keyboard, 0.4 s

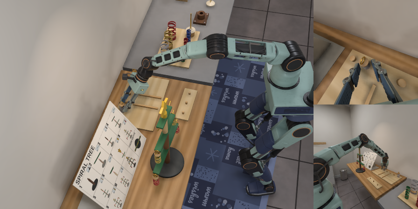R -246 1583 1193, -53 81 -25, -43 0 90, 38. Base. Camera 2435, -4 80 60, 100 5 0

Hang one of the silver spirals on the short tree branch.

> a7 f11 s3
